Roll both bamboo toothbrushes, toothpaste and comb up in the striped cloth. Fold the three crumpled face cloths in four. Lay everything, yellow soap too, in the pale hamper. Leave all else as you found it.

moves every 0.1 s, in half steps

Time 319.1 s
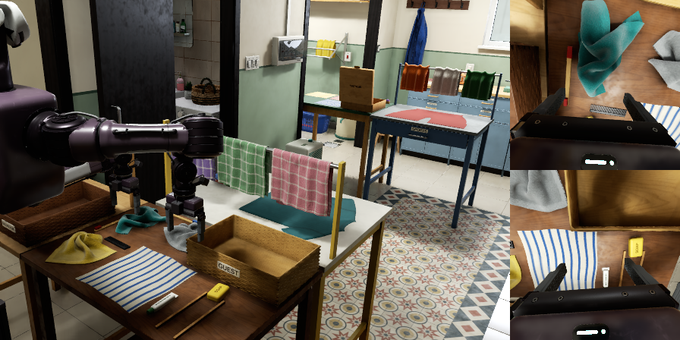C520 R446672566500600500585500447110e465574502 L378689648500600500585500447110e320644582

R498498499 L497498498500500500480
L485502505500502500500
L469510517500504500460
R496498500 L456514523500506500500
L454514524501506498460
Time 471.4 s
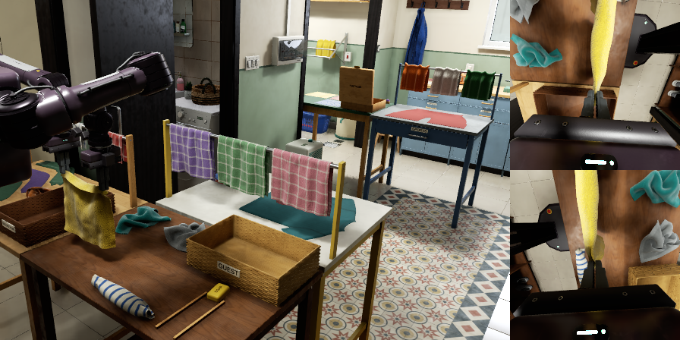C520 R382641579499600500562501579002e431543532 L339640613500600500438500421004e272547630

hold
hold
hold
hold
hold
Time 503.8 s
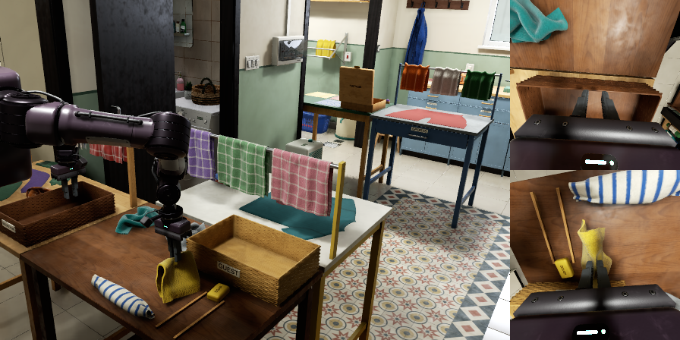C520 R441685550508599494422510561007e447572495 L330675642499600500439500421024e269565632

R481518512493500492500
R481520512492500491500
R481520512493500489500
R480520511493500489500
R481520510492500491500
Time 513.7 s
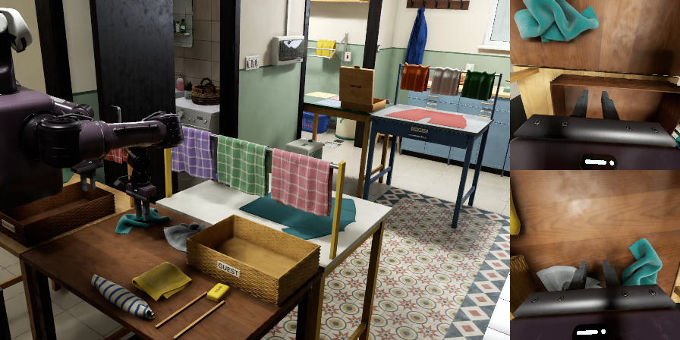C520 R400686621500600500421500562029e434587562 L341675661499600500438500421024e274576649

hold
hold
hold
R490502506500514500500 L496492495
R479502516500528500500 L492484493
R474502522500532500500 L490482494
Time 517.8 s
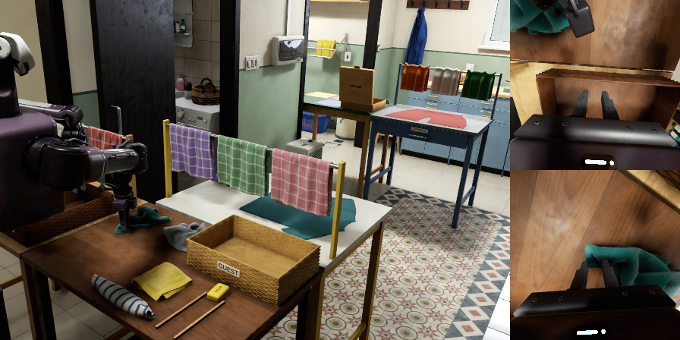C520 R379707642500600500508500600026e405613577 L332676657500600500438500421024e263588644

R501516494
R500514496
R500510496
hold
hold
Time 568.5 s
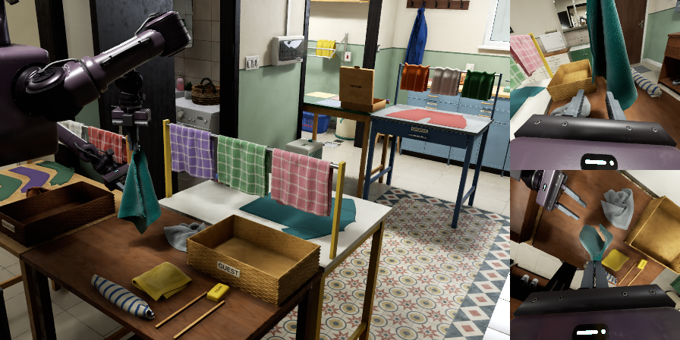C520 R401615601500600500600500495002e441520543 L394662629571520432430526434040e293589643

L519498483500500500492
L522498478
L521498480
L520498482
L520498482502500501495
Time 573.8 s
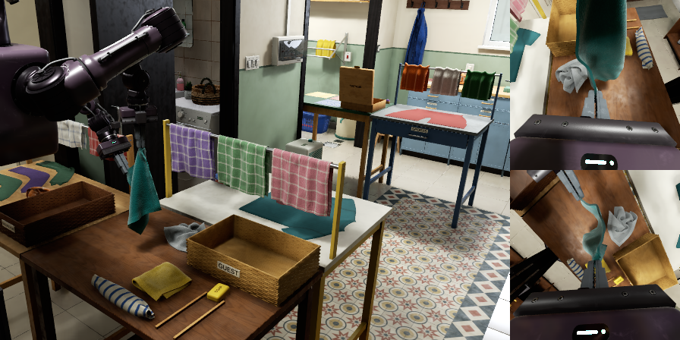C520 R406615608500600500591499540002e438518545 L384648639551576460429511430003e283559651

R505508507500484500500 L472480521512496519500
R504510509500484500500 L472480521511496520500
R501516510500484500500 L472482521513494521500
R501518510500482500500e489504519 L473480519513494521500
R503518511500482500500e490504517 L474480517513496521500
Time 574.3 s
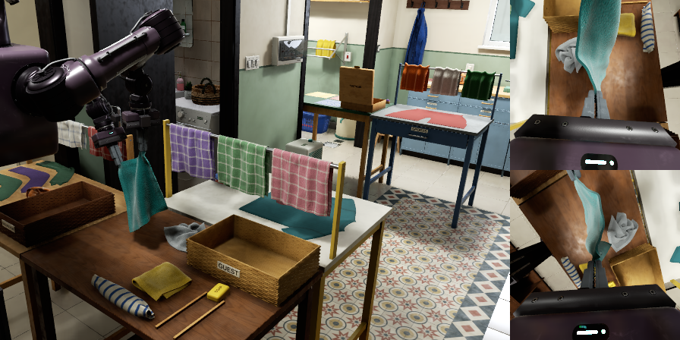C520 R407619611500600500584500555002e436519548 L376643645537589473431506428003e282551651

R504518509502484501500e492510518 L474482517514496520500
R503520511503484499500e493510517 L472482516513494521500
R500524512501482498500 L474480517513494521500
R498526515500480500500 L474480517513494521500
R499528518500482500500 L471480518515494522500
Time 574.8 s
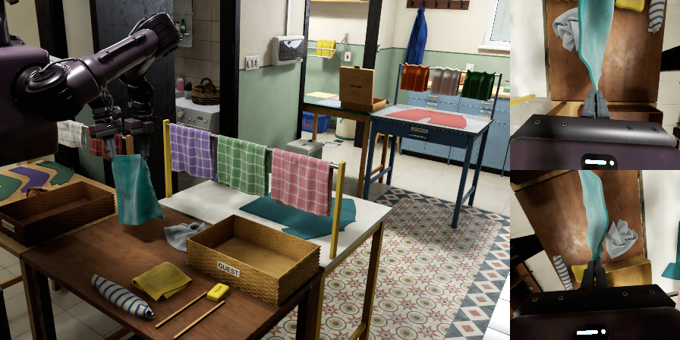C520 R407626616501600500573500568002e434522553 L369638651519597486434502424003e285544651

R499528518502482501500 L474480517515494522500
R498524515502484501500 L479482513511494520500
R497522512500486500500 L482486511511496518500
R497522512500488500500 L483486509512496516500
R496520511500488500500 L484486507510496515500
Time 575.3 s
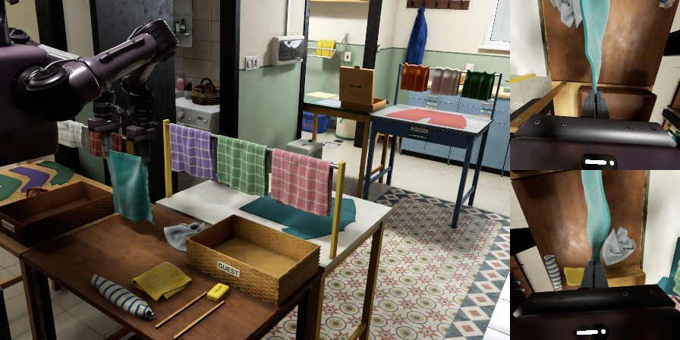C520 R406633621500600500563500577002e431526559 L363634655503600498438500422003e291539651

R499510506 L489490503
hold
hold
hold
hold
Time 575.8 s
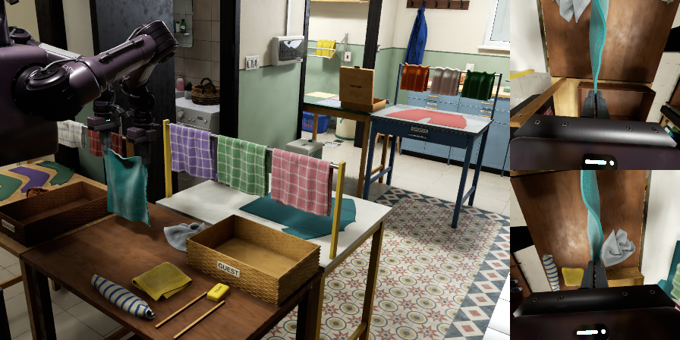C520 R406634622500600500562500579002e430527560 L362633656500600499438500422003e293538650

hold
L503500495499498502500
hold
hold
hold
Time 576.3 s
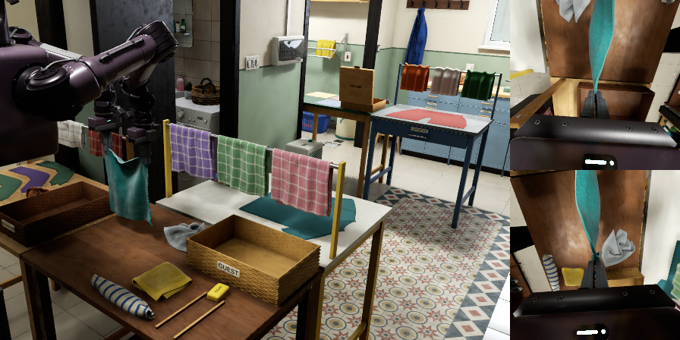C520 R406634622500600500562500578002e430527560 L363634656500600499439499421003e293538651

hold
hold
hold
hold
hold
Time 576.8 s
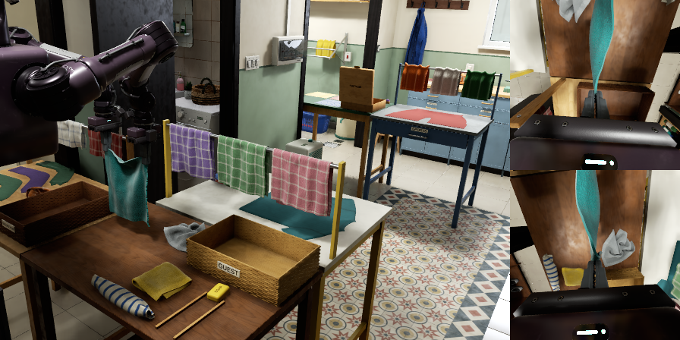C520 R406634622500600500562500578002e430527560 L362634656500600499439499421003e293538650

hold
hold
hold
hold
hold
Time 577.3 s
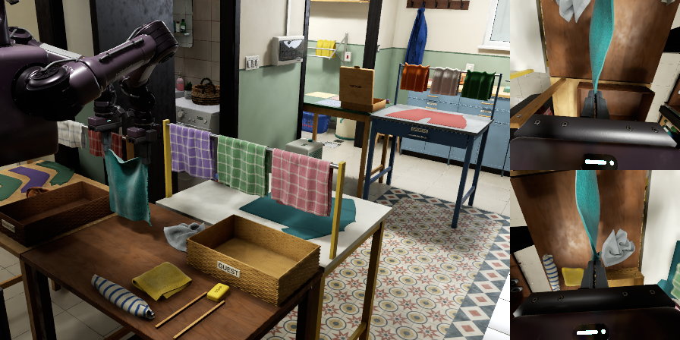C520 R406634622500600500562500578002e430527560 L363634656500600499439499421003e293538651

hold
hold
hold
hold
hold
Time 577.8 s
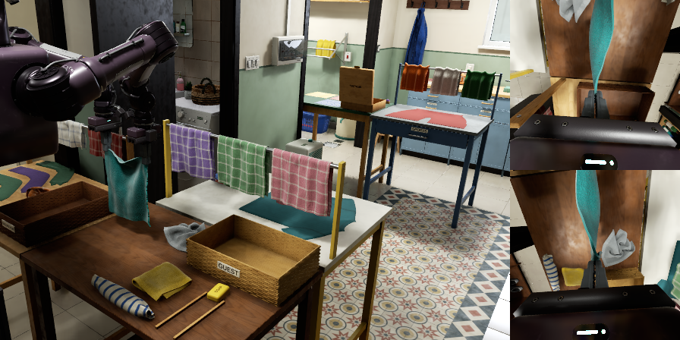C520 R406634622500600500562500578002e430527560 L363634656500600499439499421003e293538651

hold
hold
hold
hold
hold
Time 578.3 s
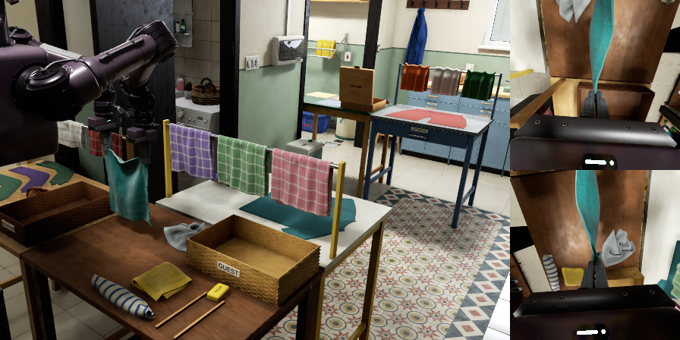C520 R406634622500600500562500578002e430527560 L363634656500600499439499421003e293538651

hold
hold
hold
hold
hold
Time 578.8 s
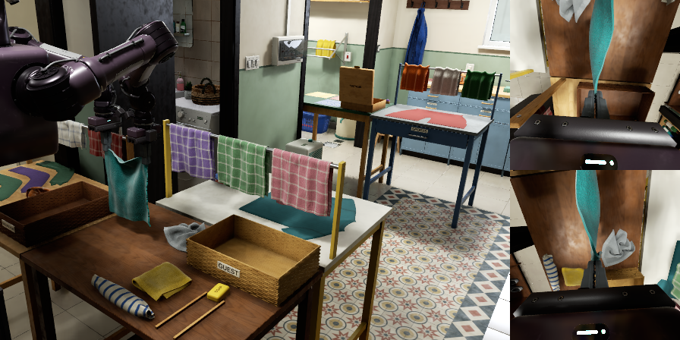C520 R406634622500600500562500578002e430527560 L363634656500600499439499421003e293538651

hold
hold
hold
hold
hold
hold
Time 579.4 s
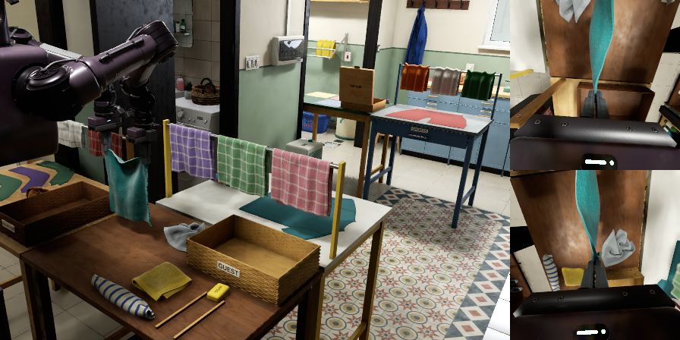C520 R406634622500600500562500578002e430527560 L363634656500600499439499421003e293538651

hold
R500514496 L499512497
R502528497 L498526499503500499500
R502532497 L500532500e511508502
R504530498503498499500 L500532500
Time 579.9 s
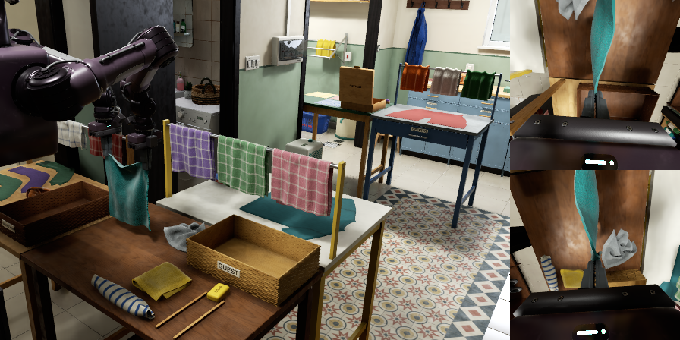C520 R406640622500600500562500579002e430530561 L362640656500600500438500421003e294540651

R503532495e497516510 L500530500
R501530494 L499530497
R492528486 L489528487
R484526477 L482526476
R480524470 L479524472
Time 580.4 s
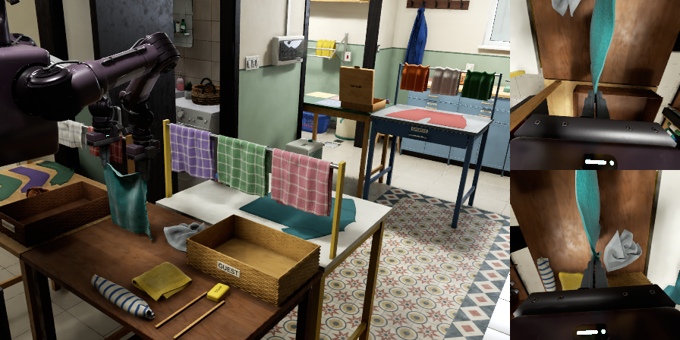C520 R405648619501600501561499579002e431534562 L360648654500600500439500421003e294544651

R479524469 L478524471
R482524471 L479522472
R483522474 L483520474500500500500
R483522474 L483520474
R483520474 L481522473
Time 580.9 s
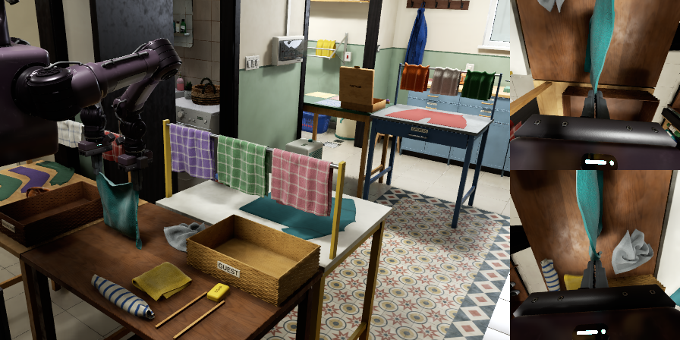C520 R399655612501600501561499579002e432538562 L355655647500600500438500421003e291547652

R483520474 L481520473
R481522473e497510505 L481520473
R479522472 L481522473
R481522473 L481524473
R481524473 L481524473
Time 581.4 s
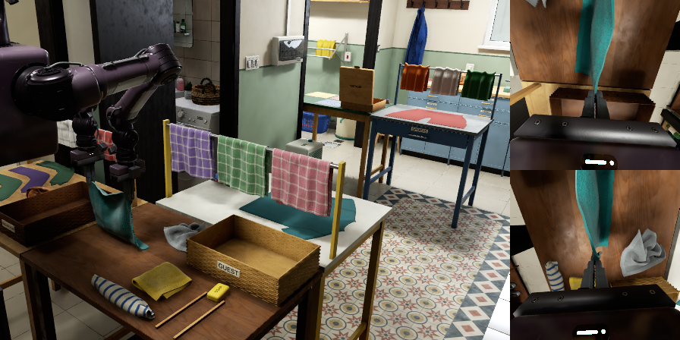C520 R394661605501600501561499579002e432542563 L349661640500600500438500421003e288551652

R481524473 L481522473
R481524473 L481522473e489526498
R479524472e501528503 L481524473
R481524473e509538496 L481524473
R483522474e514546492 L483522474
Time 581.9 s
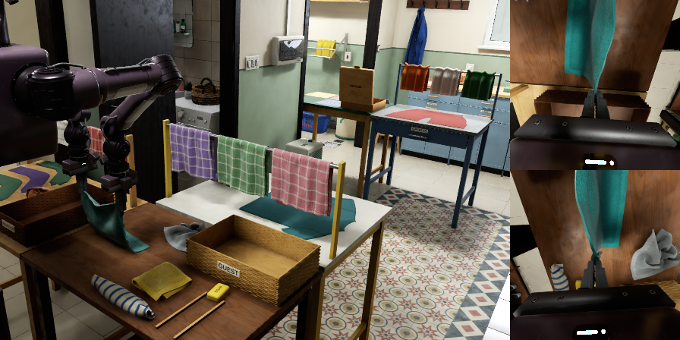C520 R389668599501600501561499579002e433549563 L344668634500600500438500421003e286556651

R485524475e509546492 L483524474
R485524475e502538497 L483524474
R482524476e496524502 L482524476
R482524476 L482522476
R482524476 L482524476e489528496
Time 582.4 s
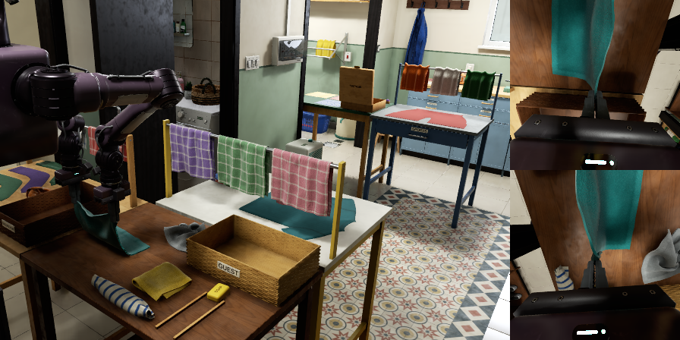C520 R384675592501600501561499579002e433558563 L339675627500600500438500421003e285560651

R484522477 L484522477e485532494
R485522475 L484522477
R485522475 L485522475
R484522477 L485522475
R484522479e498528496 L485520478
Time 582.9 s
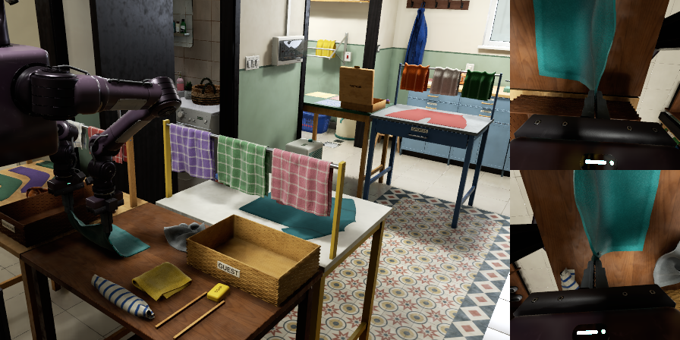C520 R379682586501600501561499579002e431564563 L335682621500600500438500421003e282567650

R490512485e501522494 L490512485
hold
hold
R501500498
hold
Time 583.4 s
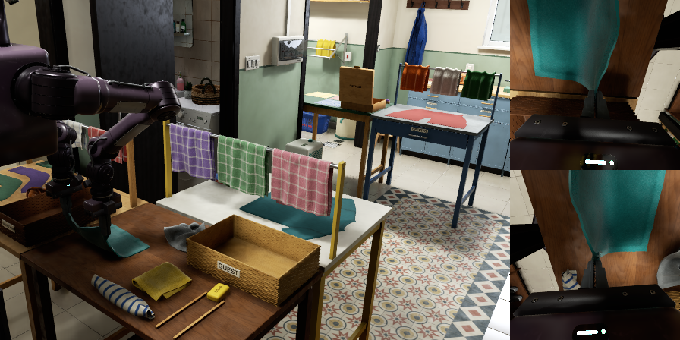C520 R379683585501600501561499579002e432567563 L334683620500600500438500421003e282568649

hold
hold
L498498499
hold
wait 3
R509498505499500502500 L511498509500502500500
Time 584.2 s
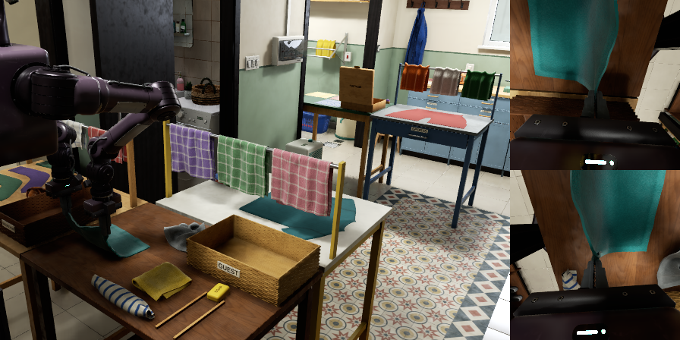C520 R378683585501600501561499579002e431567563 L334683620500600500438500421003e282567649

R517498515499502502500 L520498521
R520498521 L524500526500502500500
R520500521500502500500 L525500524
R519500518500502500500 L524500523500502500500
R519502518500502500500e507508492 L521502524
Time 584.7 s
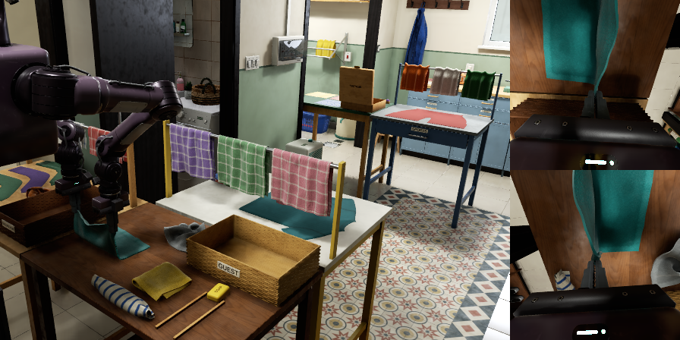C520 R383683590500600500563500578002e433566562 L339683627500600500437500422003e285567650

R518502517500502500500e505514491 L519502523500502500500
R518504517500502500500e504512493 L520504521
R519508518500502500500 L522506522502502501500
R519510518500502500500 L521508524
R518508517500502500500 L524508523500502500500
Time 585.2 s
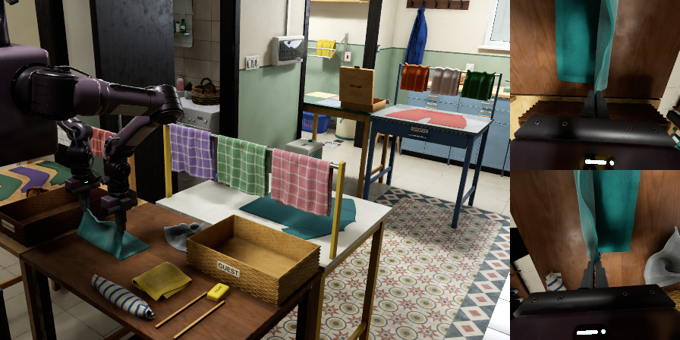C520 R389685597500600499565501576002e433569560 L346685635500600501435501424003e290568650

R518510517 L522510522500504500500
R517514519503502499500 L522514522
R518518517e494522499 L520516521500502500500
R518518517500502500500e497526494 L520518521
R518518517500504500500e492526498 L520520521500502500500
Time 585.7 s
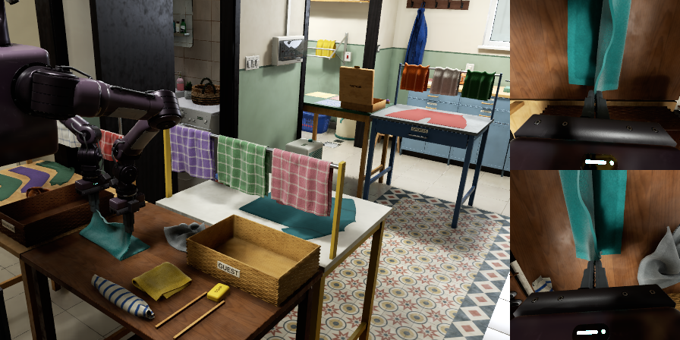C520 R394690603500600500566500575002e432573560 L352690642500600500433500425003e296570650

R517522515e489520503 L521522519500502500500
R515524514 L518522517500502500500
R514524513 L516524516500502500500e534512494
R513524514502502501500 L516524516500502500500
R512526512 L514524515
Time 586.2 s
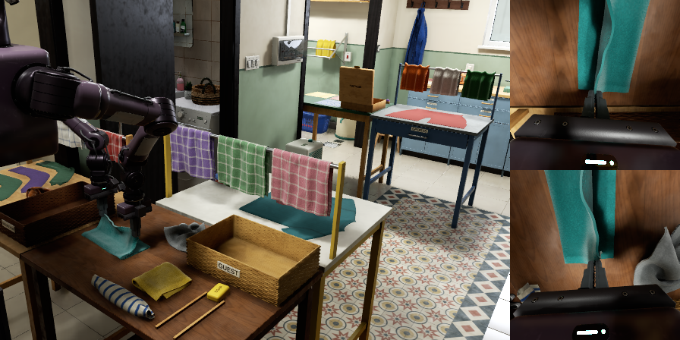C520 R398697607499600500568501574002e429578561 L357697647500600500432500427003e304574648

R511524509500502500500 L512524512
R509524508e483530497 L513522510500502500500
R509526508e481532496 L510524510
R509530505501502498500 L508530509
R506532506 L508532507
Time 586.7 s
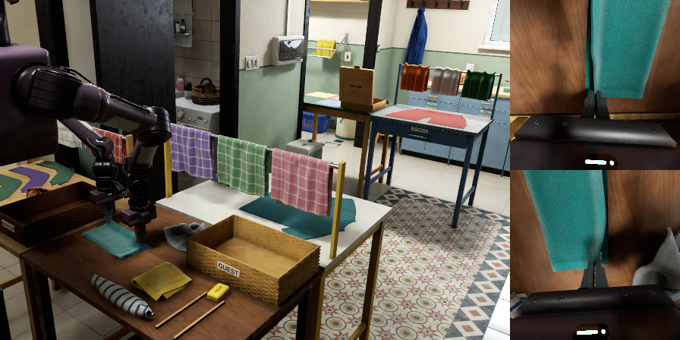C520 R400704610500600500569500573002e425584561 L360705651500600500431500427003e310579645

R505520503 L504520505
hold
hold
L499496497500502500500
hold
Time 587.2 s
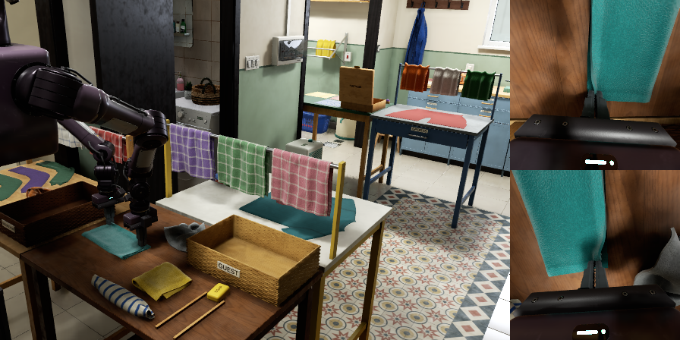C520 R401707611500600500569500572002e423586561 L361707652500600500431500428003e311581644

hold
R501502498 L501502498
R501506498 L500506500
R501508498 L500506500
R504506498 L501504498
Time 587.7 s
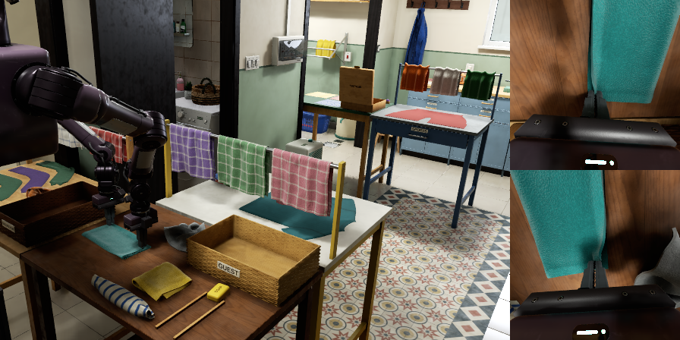C520 R401709611500600500569500572002e422587561 L361708652500600500431500428003e312582644

R502502497 L501502498
hold
L499500497
hold
R501500498499500502524 L499500497502500501523
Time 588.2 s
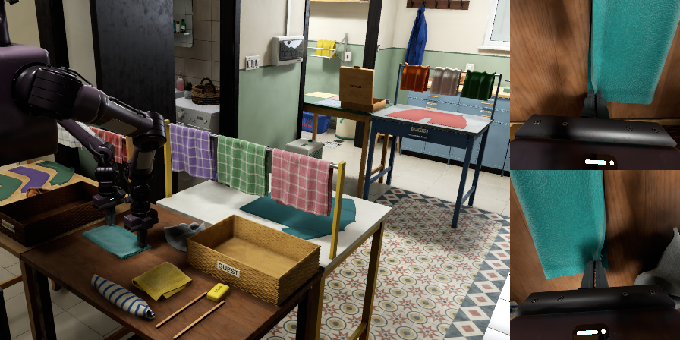C520 R402709611500600500569500572002e422587561 L361709653500600500431500428003e312582643

hold
L499500497500500500500
hold
hold
hold
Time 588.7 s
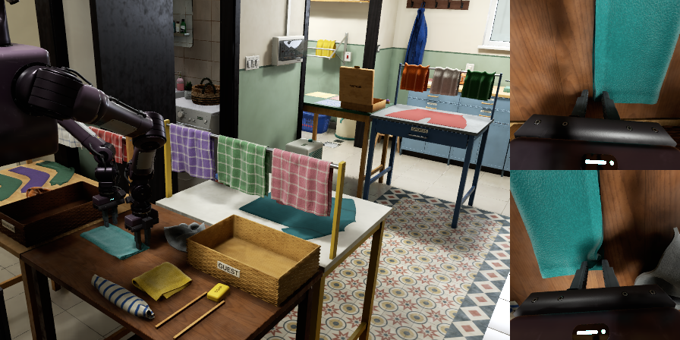C520 R402709611499600499569501572026e422588561 L361709653500600500431500428026e312583643

hold
hold
R499492497 L498490499
R501484498 L500484500
R504482498 L500482500
R502484497500500500503 L501482498500500500503
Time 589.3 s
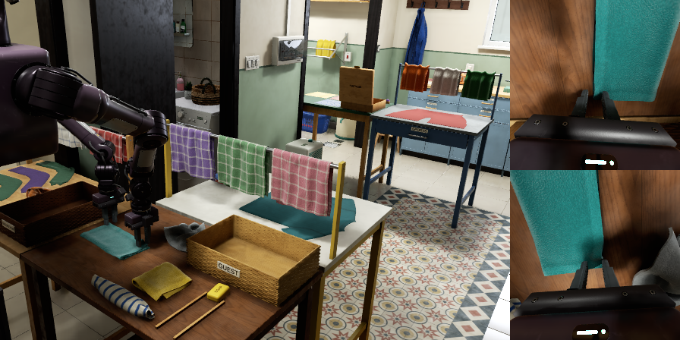C520 R402707612499600499569501572026e423586561 L361707653500600500431500428026e311581644

R501480498 L502478492
R500476500 L505472484500500500504
R501476498 L508470479
R501476498500500500506 L508472479500500500503
R501476498 L506472478
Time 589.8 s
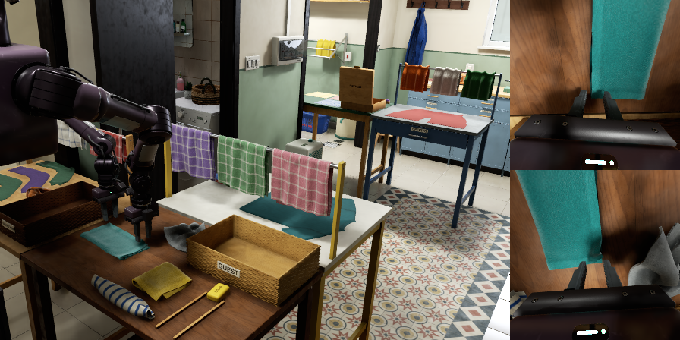C520 R402701612499600499569501572032e426583561 L363700649500600500431500428032e309577646

R500478500 L505474480
R499486497 L504482489
hold
hold
hold
hold
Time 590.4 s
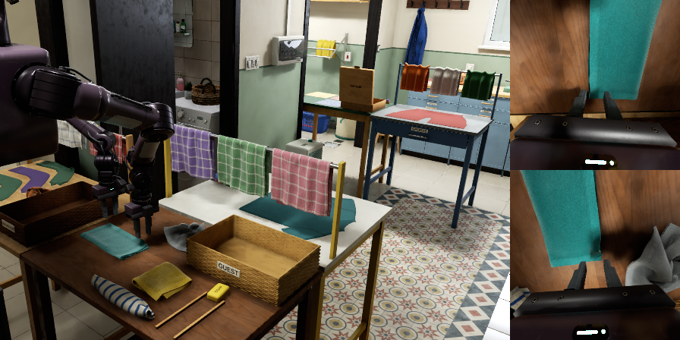C520 R402698612499600499569501572032e428581560 L363696647500600500431500428032e309575647

R499498497e499498506 Le507500500
Re501500505
Re504506500 L499496497e501506503
R501496498e507510500 Le498508503
Re509510501 Le497512505
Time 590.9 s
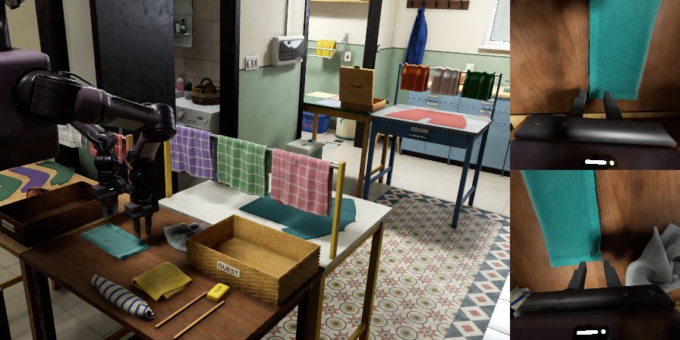C520 R402698612499600499569501572032e429582561 L363696647500600500431500428032e308576648

Re510512499 Le495514504
Re510514499 Le495516504
Re511516497 Le494518506
Re513518498 Le494518506
Re511518497 Le494520506
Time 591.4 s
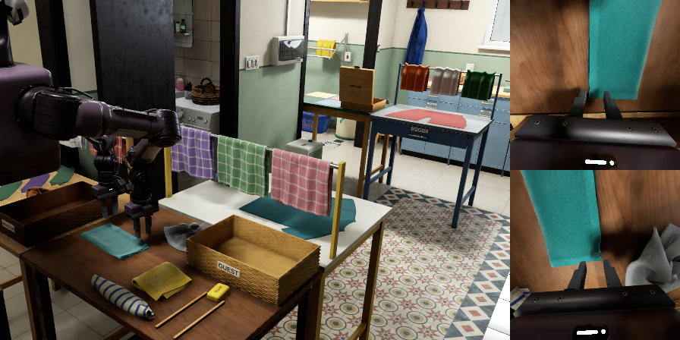C520 R402698612499600500569501572032e433585560 L363696647500600500431500428032e305580650

Re511518497 Le493520505
Re511518497 Le494522503
Re509520496 Le494522503
Re508518498 Le496520502
Re508518498 Le496522502
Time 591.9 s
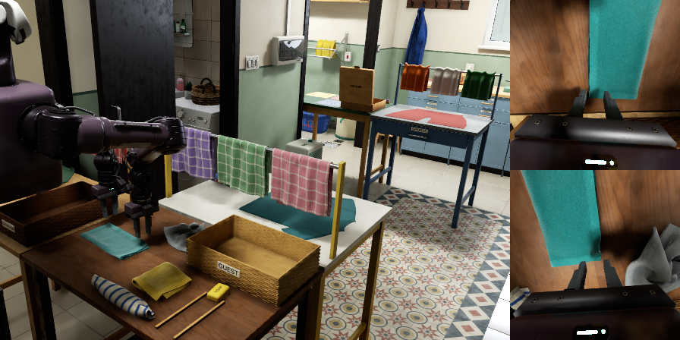C520 R402698612499600500569501572032e436590558 L363696647500600500431500428032e301585651

Re506520497 Le495522501
Re505516499 Le497520501
R500500496e505516499 Le498518499
Re504516498 L500500496e500518500
Re503512499 Le502514501
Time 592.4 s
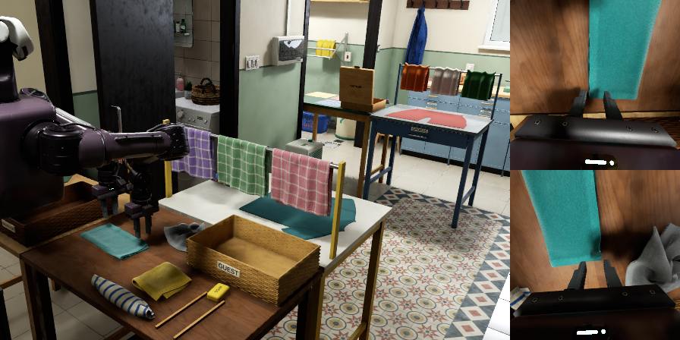C520 R402698612499600499569501572032e438595557 L364696647500600500431500428032e299590652

hold
R501500498 L497500498
Re499508502 Le503508499
L499502497
hold
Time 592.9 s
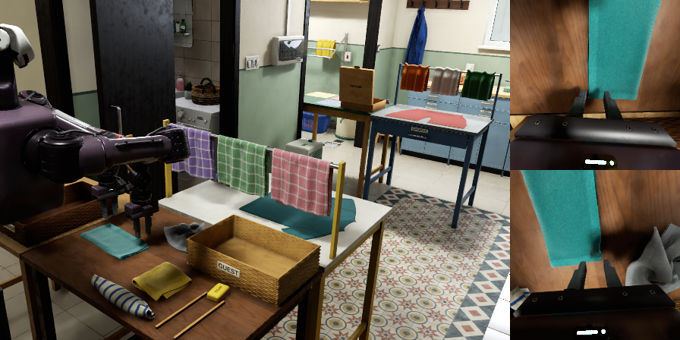C520 R402698612499600499569501572032e439596557 L363697647500600500431500428032e298592652

hold
hold
R500498500501486498500 L491496488502486501500
R500494504501474498503 L484492479502474501503
R499492506500470500500 L482492476500470500500
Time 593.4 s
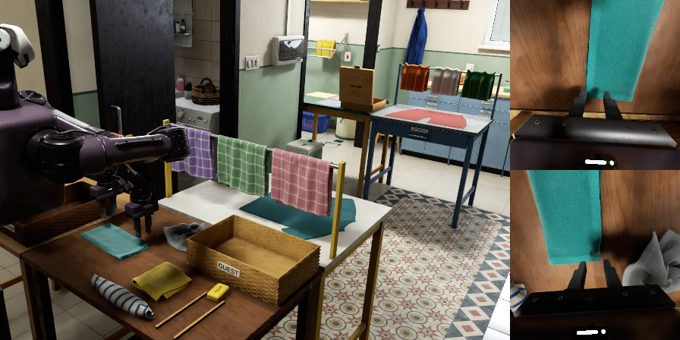C520 R402698613500600500564500577032e438595558 L362696646500600500436500423032e297592652

R500494507502468501500 L482492476500468500504
R500494507502468501500 L483490474500468500500
R500492507500470500500 L485490475500468500506
R500492507501470498500 L484492477500470500500
R500492507501468498504 L484492477500470500500
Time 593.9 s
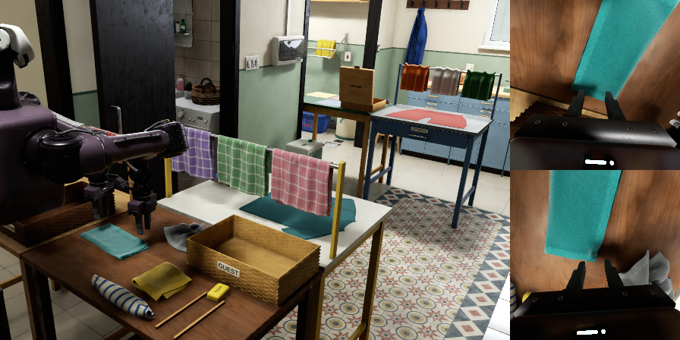C520 R402696616500600500535500594035e437592559 L357694639500600500465500406038e291593652

R500494504500468500500 L484492477500468500500
R501494505500470500500e491486511 L484490477500468500500
R500492507502470501500 L482490476500470500500
R498492508502470501500 L485492475500470500503
R492496509499470502500 L494498471500470500500
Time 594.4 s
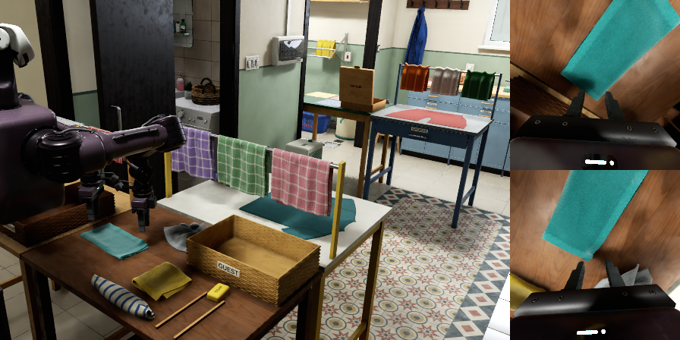C520 R402694618500600500506500600039e435589561 L352691633500600500494500400038e287594651

R487500511498468503500 L502502469501468498500e511502502
R484502512500468504500 L506504469502468497500
R483502513500468504503 L506504469503468495500
R483500513498468503500 L506506466502468497500
R481500512498468503500 L506504466502468497500
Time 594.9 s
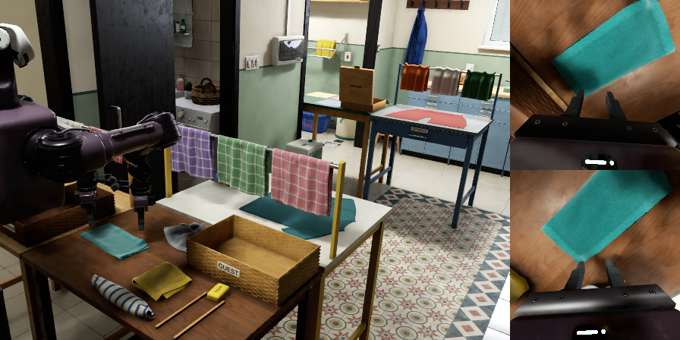C520 R398694622496600498475501597039e430588566 L354693625503600502525502403041e290597652

R483502513500468504500 L505504468503468495500
R483502513500468504500 L505504468501468494500
R481502512500468504500 L506504469500468496500
R482502511498468503500 L505506468502468497500
R484502512498468503500 L506504466502468497500
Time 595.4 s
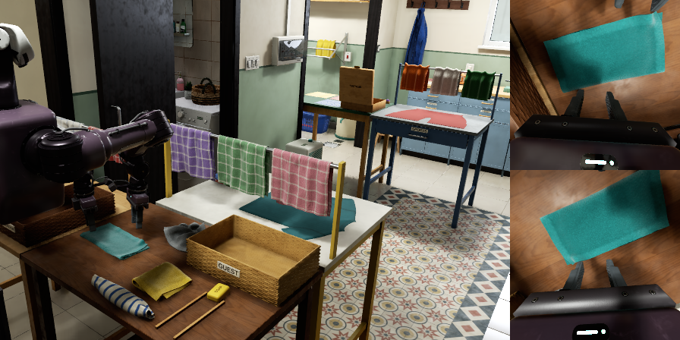C520 R393695627494600495446501584042e423588571 L355694617506600506554501416041e294601651

R483500513499468506500e466496519 L506504466502468497500
R483500513499468506500e464498518 L506504469503468495500
R481502512498472503500e468510519 L507506472502470497500
R480510507499482502500e477526512 L513512482501482498500e524512498
R483518502 L519518495e521506496
